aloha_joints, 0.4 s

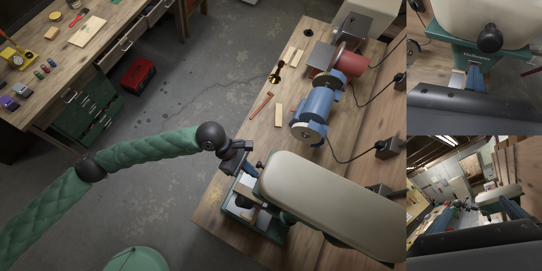R joints 20 80 64 140 84 -93 -130, 340 -500 810, 100 -5 -7, -6 -99 -15, 110. L joints 78 -9 -55 69 -93 72 -27, 788 -441 485, -9 -78 -62, -99 11 0, 0. Torso joints 812. Camera 568 -370 1204, 36 17 -92, 39 -92 -2
[1.369, -0.151, -0.958, 1.209, -1.625, 1.250, -0.468, 0.00, 0.348, 1.399, 1.122, 2.452, 1.460, -1.627, -2.269, 1.00, 0.812]

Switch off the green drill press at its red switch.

[1.350, -0.147, -0.970, 1.214, -1.630, 1.239, -0.477, 0.00, 0.348, 1.398, 1.122, 2.451, 1.460, -1.628, -2.271, 1.00, 0.812]
